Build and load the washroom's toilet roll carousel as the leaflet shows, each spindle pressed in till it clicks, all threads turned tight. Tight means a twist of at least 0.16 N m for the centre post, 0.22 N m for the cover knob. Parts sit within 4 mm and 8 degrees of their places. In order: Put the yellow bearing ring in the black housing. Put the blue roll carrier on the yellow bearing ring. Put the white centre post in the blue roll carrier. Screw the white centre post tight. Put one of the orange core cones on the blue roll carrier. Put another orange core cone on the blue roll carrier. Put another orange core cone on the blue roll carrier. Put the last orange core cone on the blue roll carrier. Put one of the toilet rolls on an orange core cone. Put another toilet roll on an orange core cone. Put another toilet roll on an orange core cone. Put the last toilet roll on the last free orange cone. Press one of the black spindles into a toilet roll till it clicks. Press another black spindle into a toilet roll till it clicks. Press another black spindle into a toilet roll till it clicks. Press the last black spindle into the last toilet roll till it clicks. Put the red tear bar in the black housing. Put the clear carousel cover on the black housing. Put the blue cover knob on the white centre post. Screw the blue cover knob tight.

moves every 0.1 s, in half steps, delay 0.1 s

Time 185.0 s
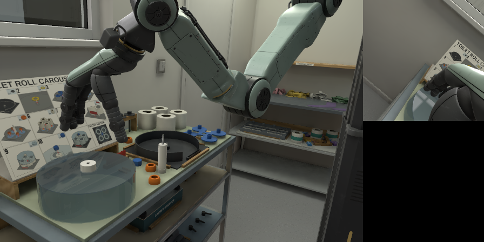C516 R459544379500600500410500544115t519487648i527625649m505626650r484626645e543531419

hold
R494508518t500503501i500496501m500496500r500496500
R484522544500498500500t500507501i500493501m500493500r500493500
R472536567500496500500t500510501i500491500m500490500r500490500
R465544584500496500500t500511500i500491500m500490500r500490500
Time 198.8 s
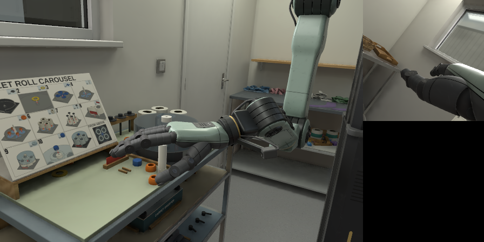C516 R493568374446583486420444481038t583611597i534665623m505671634r478664626e593565460

Rt492507496m500509491r499506494
Rt496502500
Rt497501500m500505496 B500500498
Rt501499500 B500500494
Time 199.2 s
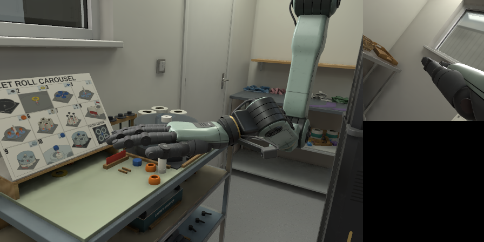C516 R493568374446583486420444481034t570624589i535672616m506682623r477674617e593565460

Rt501500500 B500500488
Rt499500500m500500499 B500500483
Rt498501500m500499500 B500500479
R499500502m500500499 B500500475
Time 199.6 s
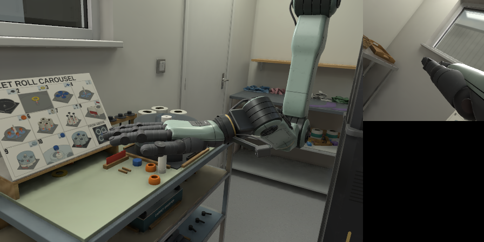C516 R489568379445583489419444484035t569624589i535672616m506684622r477674616e593565461

B500500471
B500500467
B500500463
B500500459
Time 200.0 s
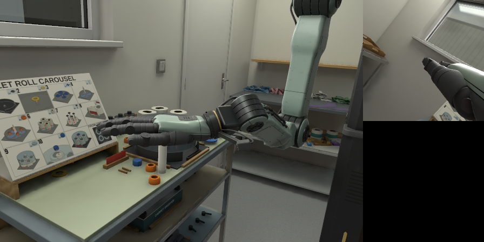C516 R483568390444583493418444490035t568624589i535672616m506684621r477674616e593565463

B500500456
B500500452
R499500502 B500500449
B500500446
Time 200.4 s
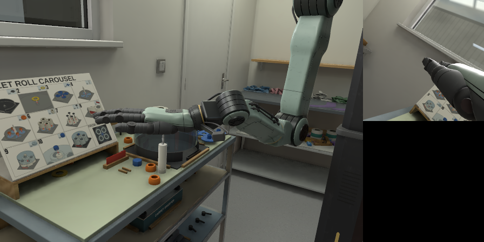C516 R473568412444583502417444503035t568624589i535672616m506684621r477674616e593565467

B500500443
B500500441
B500500439
B500500437
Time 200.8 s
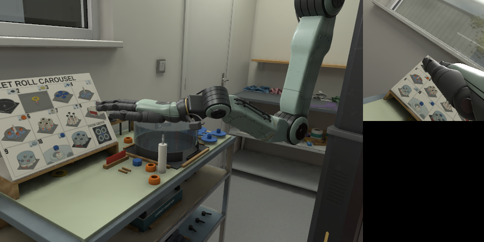C516 R467568439445583512419444518035t568624589i535672616m506684621r477674616e595565472

B500500434
B500500433
B500500432
B500500432
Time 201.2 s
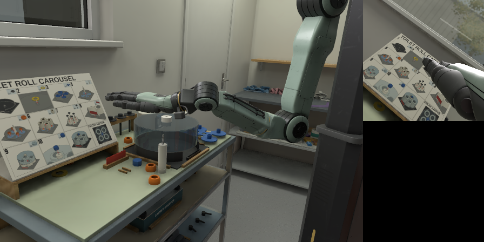C516 R465568470449583523425444534035t568624589i535672616m506684621r477674616e597565476

B500500431
B500500431
B500500431
B500500431
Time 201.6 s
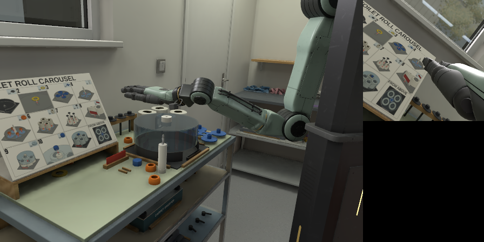C516 R471568503455583533434444550035t568624589i535672616m506684621r477674616e601565480

B500500432
B500500433
B500500434
B500500436
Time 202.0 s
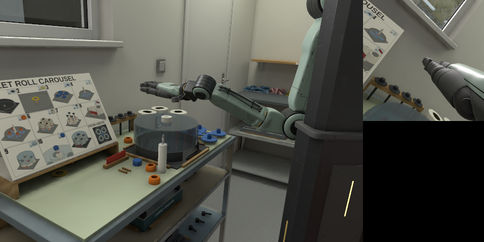C516 R483568533463583542446444563035t568624589i535672616m506684621r477674616e605565483

B500500438
B500500440
B500500442
B500500445
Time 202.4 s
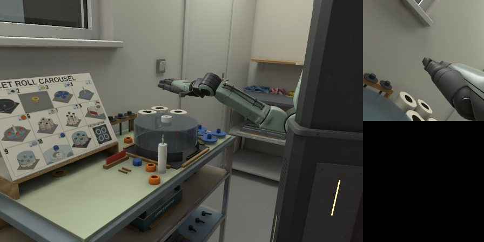C516 R499568557472583548459444572035t568624589i535672616m506684621r477674616e610565485

B500500448
B500500451
B500500455
B500500458
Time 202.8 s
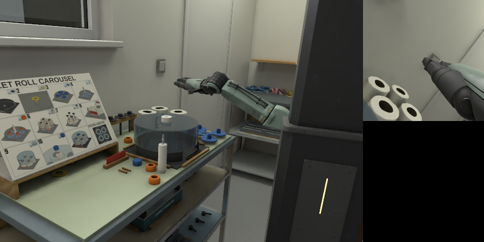C516 R516568575480583552471444578035t568624589i535672616m506684621r477674616e613565486

B500500462
B500500466
R498500499 B500500470
B500500474
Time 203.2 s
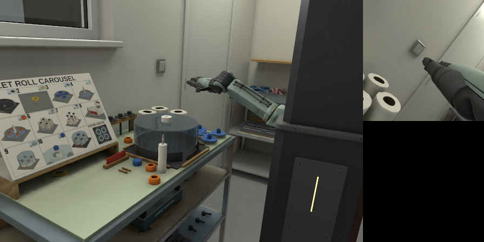C516 R530568586486583554480444580035t568624589i535672616m506684621r477674616e616565486

B500500479
B500500483
R499500497 B500500487
B500500491
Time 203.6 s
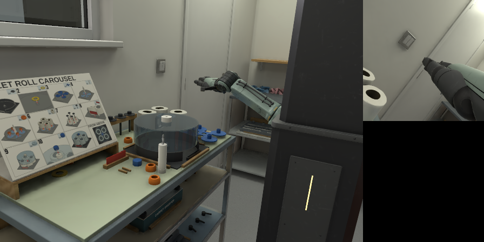C516 R537568591489583555485444581035t568624589i535672616m506684621r477674616e617565486

hold
B497500500
B491500501
B484500500
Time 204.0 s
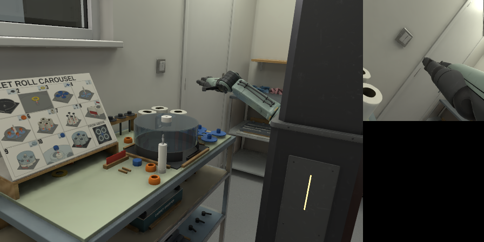C516 R538568591490583555486444582035t568624589i535672616m506684621r477674616e617565485

R498498496 B478500500
B471500500
B464500501
B458500501
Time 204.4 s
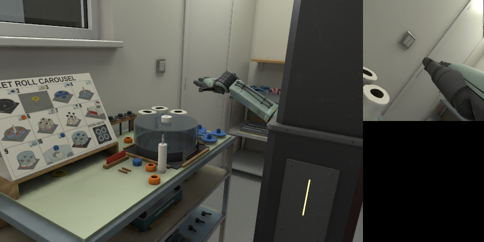C516 R533568582490583555486444582035t568624589i535672616m506684621r477674616e610565474

B454500500
B450500500
B445500500
B442500500
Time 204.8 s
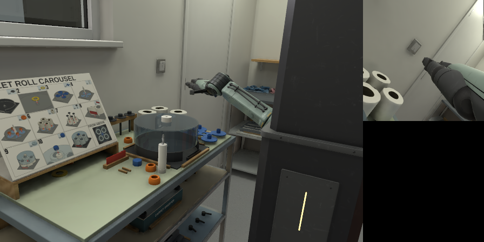C516 R522568563490583555486444582035t568624589i535672616m506684621r477674616e599565455

B440500500
B439500500
B438500500
B438500501
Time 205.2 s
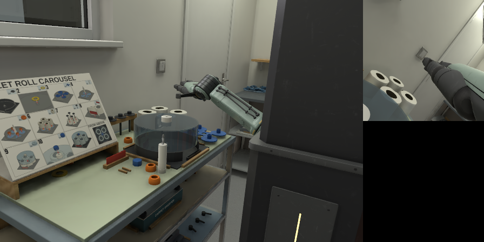C516 R508568539490583555486444582035t568624589i535672616m506684621r477674616e585565431

B439500501
B441500500
B443500500
B446500500
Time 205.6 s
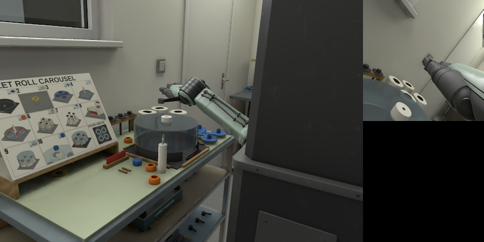C516 R494568516490583555486444582035t568624589i535672616m506684621r477674616e572565408

B450500500
B455500500
B461500500
B467500500
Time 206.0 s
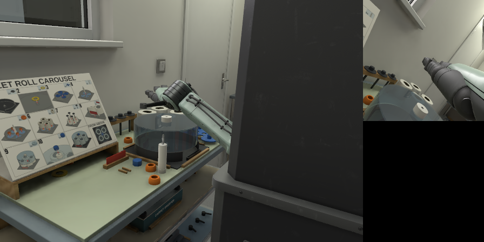C516 R483568497490583555486444581035t568624589i535672616m506684621r477674616e562565390

B473500500
B479500500
B486500500
B493500500
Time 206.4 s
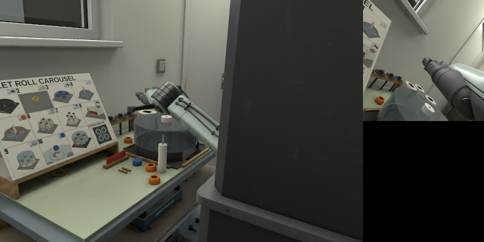C516 R478568487490583555486444581035t568624589i535672616m506684621r477674616e557565382

B498500504
B500500514
B501500527
R497500498 B500500539
